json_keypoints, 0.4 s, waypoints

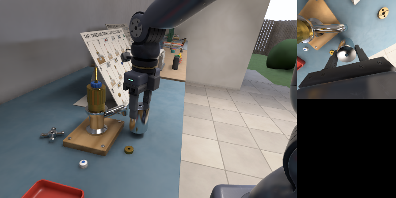R 324 -288 945, -1 0 -100, -57 -82 0, 55. Camera 353 172 1194, -10 -90 -42, -99 6 11
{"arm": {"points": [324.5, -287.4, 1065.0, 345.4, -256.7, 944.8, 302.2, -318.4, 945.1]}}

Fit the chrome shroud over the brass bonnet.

{"arm": {"points": [346.7, -285.3, 1218.3, 364.6, -258.6, 1098.2, 327.1, -312.1, 1098.4]}}
